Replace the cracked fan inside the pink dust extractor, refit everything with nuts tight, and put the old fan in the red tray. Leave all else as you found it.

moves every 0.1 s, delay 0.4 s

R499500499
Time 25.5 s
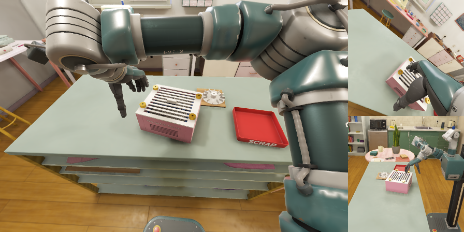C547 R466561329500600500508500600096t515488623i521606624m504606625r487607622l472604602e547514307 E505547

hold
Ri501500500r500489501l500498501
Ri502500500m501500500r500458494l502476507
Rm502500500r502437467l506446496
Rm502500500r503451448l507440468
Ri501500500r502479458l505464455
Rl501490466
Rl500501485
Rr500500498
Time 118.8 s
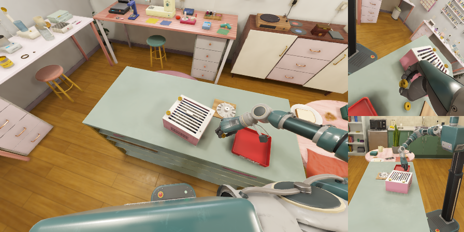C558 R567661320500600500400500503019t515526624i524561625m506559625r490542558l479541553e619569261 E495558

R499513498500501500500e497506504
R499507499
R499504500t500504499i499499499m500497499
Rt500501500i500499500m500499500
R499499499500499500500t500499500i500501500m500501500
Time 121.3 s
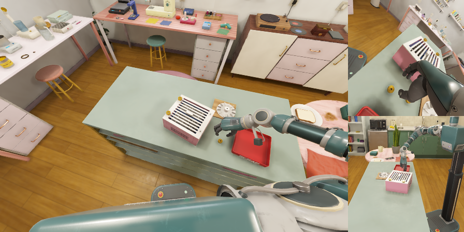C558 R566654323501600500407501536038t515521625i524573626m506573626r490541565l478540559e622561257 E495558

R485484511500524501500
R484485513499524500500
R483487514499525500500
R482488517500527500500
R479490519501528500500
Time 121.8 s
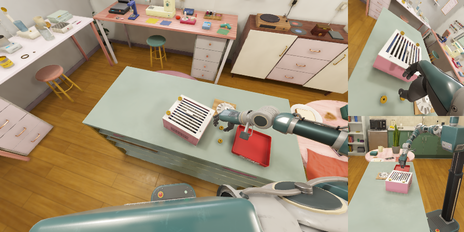C558 R560643329500600500432500574035t515522625i523572626m506572626r490540566l479539559e623557256 E495558

R476492522501528500500e487533525
R473493526500528500500
R467493532500529500500
R461494536500529500500
R457494540500528500500
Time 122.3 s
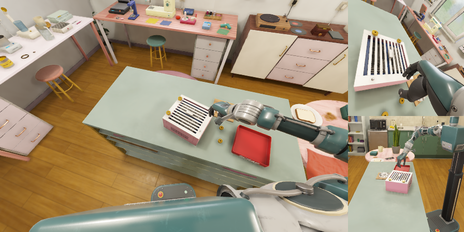C558 R550638339500600500475500597035t515522625i523572626m506572626r490540566l479539559e619570264 E495558

R456494541500528500500
R459495538500528500500e436523548
R463498534500528500500e437514542
R468500530500528500500e440509534
R472503525499528500500
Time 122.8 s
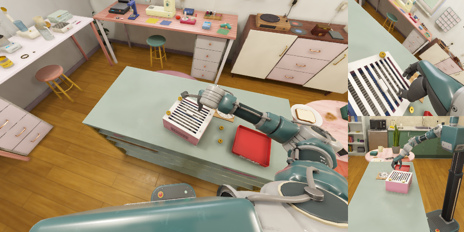C558 R530635359500600500527500596035t515522625i523572626m506572626r490540566l479539559e594594290 E495558

R477505521500527500500
R481509516500526499500
R486511510500524499500
R491512506500521500500
R496512503500517500500
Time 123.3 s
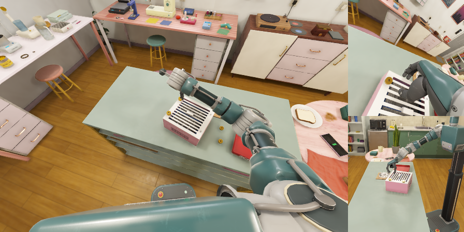C558 R515635373499600499567501574035t515522625i523572626m506572626r490540566l479539559e568599305 E495558

R498510500501512500500
R499506499501508500500
R499503499500505500500
hold
hold
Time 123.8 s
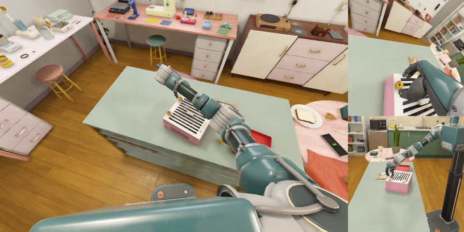C558 R511641378500600499590500543035t515522625i523572626m506572626r490540566l479539559e548600309 E495558

hold
R500504499
R500509499t500503500i500496500m500496500
R500512498t500505500i500494500m500494500
R499510498t500505500i500494500m500494500
R499507499t500505500i500493500m500494500
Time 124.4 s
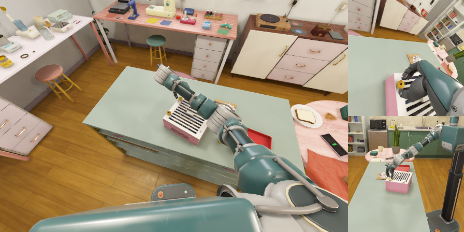C558 R510642378500600500593500537035t515522625i523572626m506572626r490540566l479539559e545600309 E495558

R499504499t500500499i500493500m500494500e500498502
Rt500499500i500493500m500494500
Ri500498499m500494499
Rt500501500i500497499m500499499
Rt501509498i499494498m500498498
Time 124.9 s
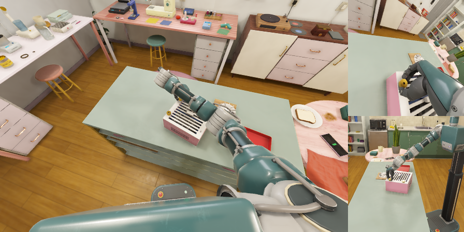C558 R510648378500600500593500537022t515527625i523564626m506564626r490540566l479539559e545601309 E495558

Rt501514497i499491498m500495498r500500497l501500498
Rt501513497m500494498
R499500499500496500500t501513497i498490497r500500497l501500497
R499500499501477500500t501513496m500494497r500500497
R498499500501457500500l501500497
R498499499500447500500t502516496i498489496m500493497r500500497e552497490
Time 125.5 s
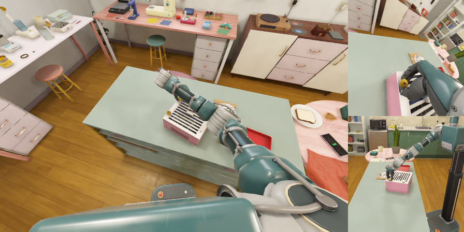C558 R511648378500600500593500537018t515527624i524561626m506560625r490540564l479539558e545601309 E495558

R498499499500446500500t502514497i499490497m499494498l500500498
R498499499501446500500t502515496r500501497l500501498
R497500498501445500500t502517495i498489496m499493497e545483490
R497500498501446500500t502519494i497487495m500492496r500501498l500501498
R498500498500448500500l500501499
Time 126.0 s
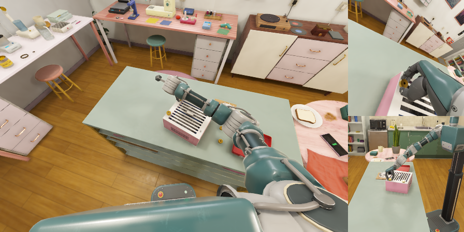C558 R510648379500600499545501589018t515527624i524561626m506560625r490540560l479539554e565600305 E495558

R498500498500453501500t503519494r500501499l500501499e521475504
R498500498500459501500m500491496l500501499
R499500498500462500500
R499500498500463500500r499501499
R499500498500463500500
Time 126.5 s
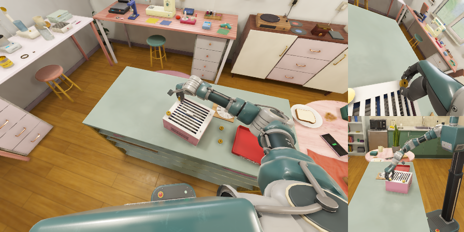C558 R509648379501600500453501588017t514528624i524561626m506560625r490541557l478541552e582590302 E495558

R499500498500462500500
R499499498500457500500
R499500497500453499500t503517495i498488496m500493497r500501499
R499500497500451499500t503519494i498486495m499492496
R499500497500451499500t502516495i499488496m499493497
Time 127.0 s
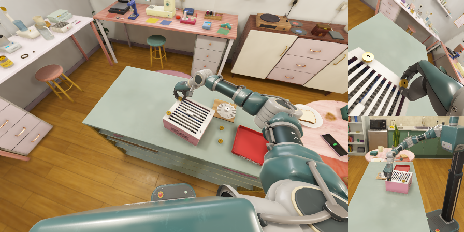C558 R510648378500600500410500544017t515528624i524561626m506560625r490542556l478541551e582585306 E495558

R499499497500463500500t501508498i499494498m500497499
R499499497500481500500t499500500i499500500m501500500r500499500
Rt499500500i499502500m501502500
Rt500500499i500503500m500503500
Rt500499500i500503500m500503500
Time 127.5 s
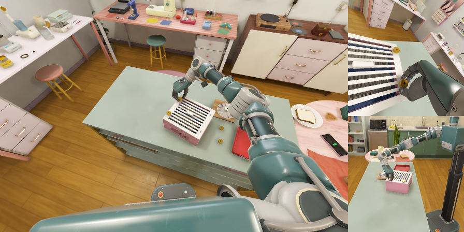C558 R510648378500600499409500458018t515527624i524560626m506559625r490543556l478541551e557582317 E495558

Rt501498500i500503500m500503500
R499499499t501495500i500508500m500508500r500499504l500499503
Rt500497500i500506499
Rt500500501r500499507l501498506
R499499499501512500500t500502501
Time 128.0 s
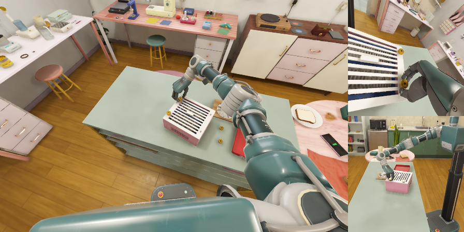C558 R509648378500600499412500453024t514524624i524564626m506563625r490542556l478541551e555582318 E495558

R500498499501531500500t500502500r500499503l500500503e541509485
R502498499500544500500r500500502l500500502
R501498499500548501500r500500502
R499499499500548501500l501500502e540502480
R498499498500546501500r500500501e531503482
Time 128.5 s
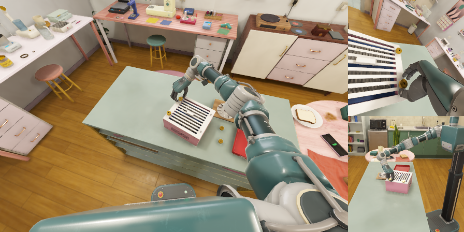C558 R510648378501600500406501465033t515523625i524570625m506570625r490540563l479539557e558583317 E495558

R498499498500543501500e519514481
R499499499500542501500e506528479
R500499500500544501500e494538477
R501499500500547500500e484539480
R501500500500551500500
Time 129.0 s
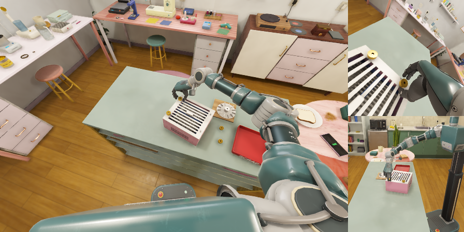C558 R509648378501600499415501553032t515523624i524570625m506570625r490540566l479539560e581588305 E495558

R501500500500554500500
R500500499500555500500
R500500499499555499500
R500500498499555499500
R500501498499555499500t500503500i500499500m500498500e446503513
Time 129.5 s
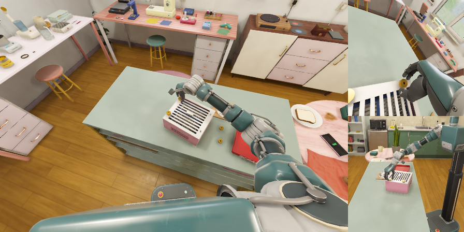C558 R510648379499600500487500599032t515523624i524570625m506570625r490540566l479539560e573605297 E495558

R499501497499556499500t500501500i500496500m500496500
R499501497498552499500m500496500
R499501497498533499500i500496500m500496500
R499500498499513499500i500496500m500496500
Ri500496500m500496500
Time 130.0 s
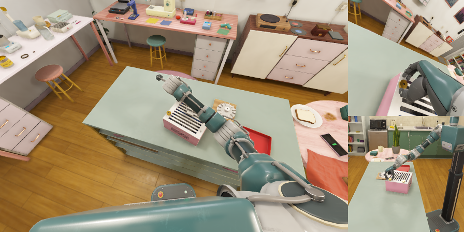C558 R511648379499600501577500563030t515524625i524569625m506568625r490540566l479539560e547610301 E495558

Ri500496500m500496500
Ri500496500m500496500
Ri500496500m500496500
Ri500496500m500496500
R499500498500497500500t500504500i500500499m500499500
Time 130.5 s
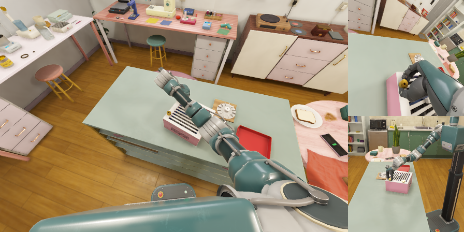C558 R511648379500600500593500537024t515523624i524562625m506562625r490540566l479539560e538608303 E495558

R498500499500478500500t501509499i499498499m500498499r500500499l500500499e523504496
R497500499500457500500t501512498i499497499m500497498r500500497l500500497
R498499499501447500500i499495499m500495498
R498499499501446500500t500511497i499492498m500494497r500500497l501500497
R498500499501446500500t500511497m499493497r500500497e551492491
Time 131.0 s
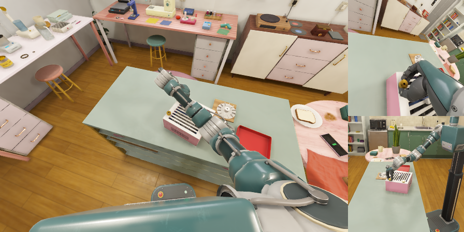C558 R511648379500600500587500549020t515525625i524561625m506560626r490540566l479539559e542609302 E495558

R497499499500446500500l501501498
R497499498500445500500r500500497l500500498
R498500498501446500500l500500498
R498499498501449501500r500501497l500500498
R498499498500453501500
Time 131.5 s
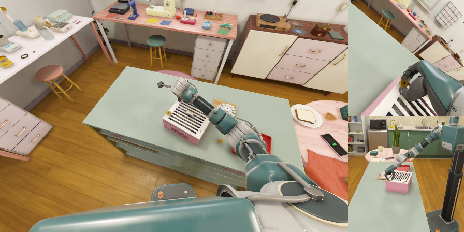C558 R510648379501600499507501600018t516527624i524561626m506559625r490540561l479540555e568607297 E495558

R499500498500455500500e507477515
R499499498500456500500r500501499l500501499
R500499498500456500500
R499499498499454500500
R499499498500452500500i499492497r499501499l500501499
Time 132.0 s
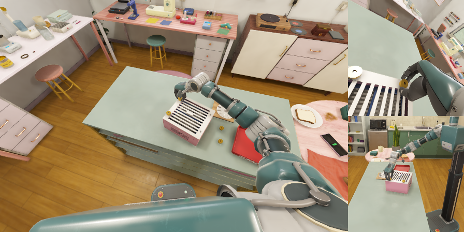C558 R509648378501600500425500566018t515527624i524561626m505559625r490541558l479540553e580596300 E495558

R499500498500450500500
R500500498500450499500t500510498i499493498m500494498
R500499498500464499500t500505499i499497499m500498499
R500499498500484499500t500499500i499500500m500501500r501500501l500499501
R500499498501495500500i500501500m500502500
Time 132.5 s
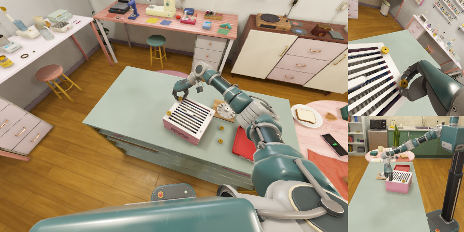C558 R509648378500600500400500495018t515527624i524561625m505559625r490542556l478541551e570592308 E495558

Rt500499500i500502500m500502500
R500499499500513499500t500498500i500502500m500502500
R499499499500533499500t500496500i500504500m500504500
R500499499500545500500t500496500i500507500m500508500r500498503l501499502e547518475
R500498499500549501500t500499500r500497504l501498503
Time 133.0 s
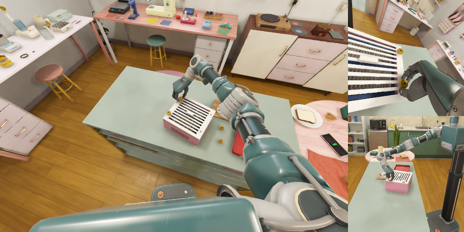C558 R510647378499600500411500454021t516525624i524563626m505561625r491542557l478541552e555585317 E495558

R498498499500549501500t500501500i500503500m501505500r499499506l501499505
R497499499501547501500m501502500e524516476
R498499499501545501500r500500502l500500503e513520477
R499499499500544501500r500500502
R500499500500544501500r500500502l500500502
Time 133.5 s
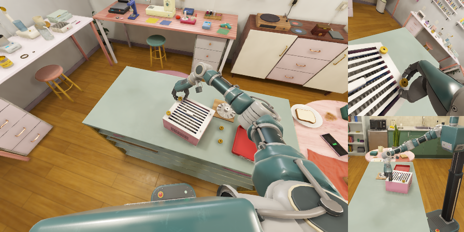C558 R510648378501600499404501528033t515522624i524570626m506569625r490539561l479539555e575593305 E495558

R500499500500545501500
R499500499500549500500
R500500499499553500500
R500500499499555500500
R500500499499555500500
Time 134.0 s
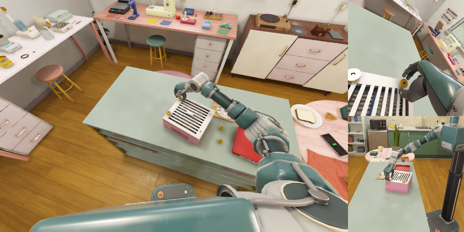C558 R510648379500600500447500585032t516523624i524570626m506570625r490540565l479539559e579600298 E495558

R500500499499555499500
R500500498499556499500t499504500i500495500m500496500e445501514
R499501498499556499500t499505500i500494500m500495500
R499501497499548499500t500505500i500494500m500495500
R498500497499529499500t500499500i500494500m500495500
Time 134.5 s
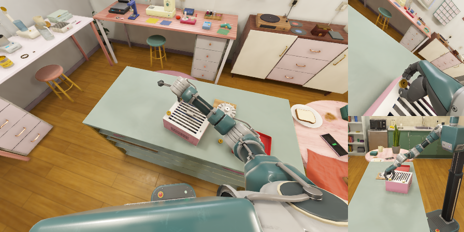C558 R510648379499600500550501587032t516523624i524570626m506570625r490540566l479539559e557611298 E495558

R499500498499511499500i500494500m500495500
Ri500498500m500495500
Rm500495500
Rm500494500
Rt501505499i499496499m500499499
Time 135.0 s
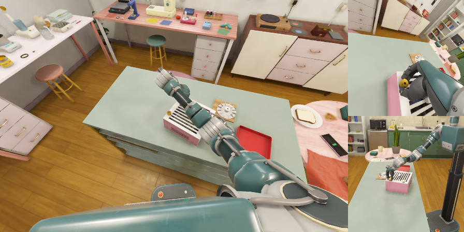C558 R511648379500600501593500537022t514525625i524562626m506563625r490540566l479539559e538609302 E495558

Rt501509498i499494498m500497497r500501498l500500498
R498499499500499500500t501512498i499493498m499496497r500500497l501500497
R498499499500484500500t501508498i499494498r500500497
R498499499500462500500t501508498i499493498r500500497l501501497e538507492
R498499499501449500500r500500497
R498499499501446500500t501507499r500500497l500500498
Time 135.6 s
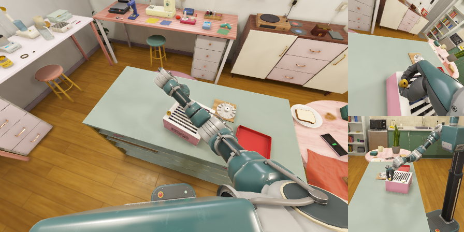C558 R510648378500600500593500537019t515526624i524560626m506560625r490540564l479539558e537609303 E495558

R498499499501446500500t500508499r500501497l500500498e552495490
R497499498501445500500t500509498l500500498
R498499498500445500500t500510497i498492497m500495498r500501498l500501498
R498499498500446500500i498491497r500501498l500501498
R498499498501449500500
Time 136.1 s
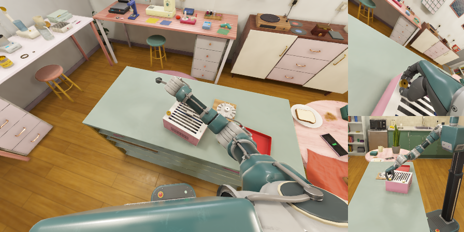C558 R510648379500600500533500595018t515527624i525561626m506559625r490540559l479540554e561610297 E495558

R499499498501452501500t501509498r499501499l500501499
R499499498500454501500r499501499e511475514
R499499498500456500500
R499499499500457500500
R499499498499455500500
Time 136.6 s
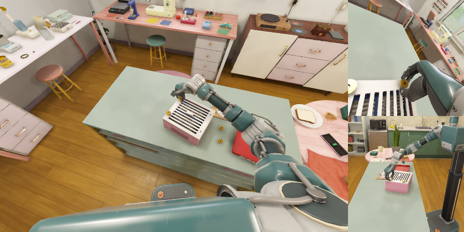C558 R509648378501600500448500585018t514527624i524561626m505560625r490542557l478541551e576603296 E495558

R499499498500452500500
R500499498500450500500
R500499498500450499500t500509499i498493498m501497499
R500499498501459499500t500504499i499496499m500498499
R500499498501478500500t500501500i500499500m500499500
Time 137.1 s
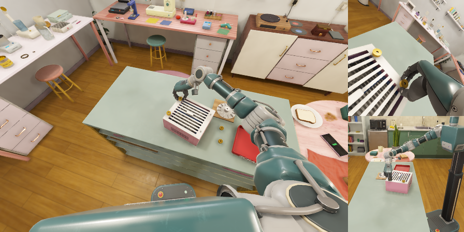C558 R509648378500600500402500519018t515527624i524560626m505559625r490542556l478542551e575594305 E495558

R500499499500492500500t500499500i500501500m499501500
R500499499i500501500m500502500
R500499499500508499500t500498500i500502500m500503500
R500499499500528499500t500497500i500502500m500503500
R500499499500544500500t500495500i500508499m500508500r500498502l500499501
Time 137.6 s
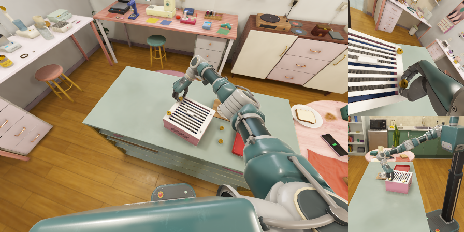C558 R510647378499600500411499455020t515525624i524562626m505560625r490542556l478542551e554586317 E495558

R500499498501550501500t500498500i499507499r500498506l500499503e548517472
R499498499501550501500t500501500m501505500l500499503
R498499499500547501500l501499505e528511478
R497499499500545501500t500502500r500500502
R498499500500544501500r500500502l500500503
